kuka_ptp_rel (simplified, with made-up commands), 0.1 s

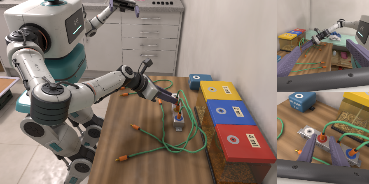R joints 83 55 -101 120 -153 43 -112, 562 -129 65, 73 36 -59, 45 -89 0, 36. L joints -8 51 46 115 -37 89 -33, 313 279 306, 19 -98 -7, -95 -20 24, 128. Torso joints 311. Base. Camera 482 -857 603, -7 81 -58, 100 9 1

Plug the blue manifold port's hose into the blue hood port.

R: PTP_REL {A1 1.71, A2 2.83, A3 0.48, A4 3.26, A5 3.49, A6 0.97, A7 -0.48}
L: PTP_REL {A1 0.02, A2 0.01, A3 -0.05, A4 -0.06, A5 -0.01, A6 0.01, A7 -0.03}
